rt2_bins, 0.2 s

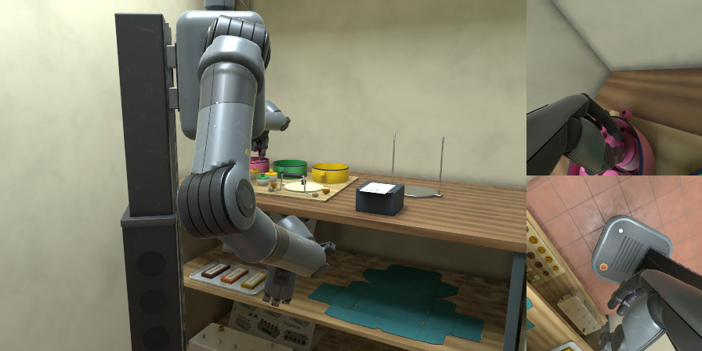R 190 -6 751, 14 92 -36, -29 -31 -91, 35, tips 17 21 124, 26 72 125, 6 73 124, -15 73 121. L 256 855 915, 0 -1 -100, 33 -94 1, 0, tips 16 -36 123, 25 -59 125, 6 -45 64, -14 -42 56. Base. Camera -8 -1023 1244, 14 97 -21, 99 -15 -1

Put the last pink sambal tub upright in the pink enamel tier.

0 128 128 128 128 128 128 163 128 128 128 128 128 128 128 128 128 128 128 128 127 128 120 128 128 128 255 128 128 128 128 128 128 128 128 128 128 128 128 128 128 128
